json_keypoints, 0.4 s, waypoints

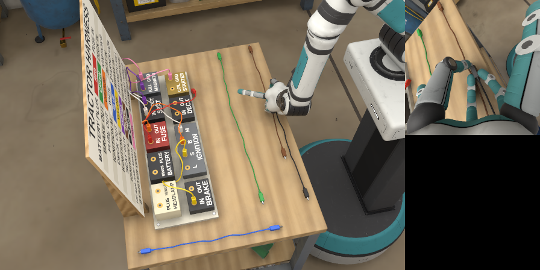R 384 -110 22, 1 -70 -71, -1 71 -70, 20, tips 0 -19 147, 111 -36 131, 13 14 146, -12 12 145, -109 -36 133. Base. Camera 731 748 1171, -6 -55 -84, -98 18 -5
{"arm": {"points": [382.3, -25.4, 107.7, 384.1, -124.1, 36.7, 383.7, -95.5, 8.3], "thumb": [0.0, -19.0, 147.0], "index": [111.0, -36.2, 130.6], "middle": [13.0, 13.7, 146.4], "ring": [-12.0, 11.5, 145.4], "little": [-108.9, -35.5, 132.8]}, "base": [0.0, 0.0, 0.000]}

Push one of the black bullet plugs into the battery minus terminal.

{"arm": {"points": [382.7, -25.3, 112.2, 384.3, -124.6, 41.7, 383.9, -94.5, 12.0], "thumb": [0.0, -17.5, 146.5], "index": [113.0, -37.1, 128.7], "middle": [9.4, 17.2, 147.4], "ring": [-9.5, 18.2, 148.1], "little": [-112.1, -36.2, 129.4]}, "base": [0.0, -0.5, 0.000]}
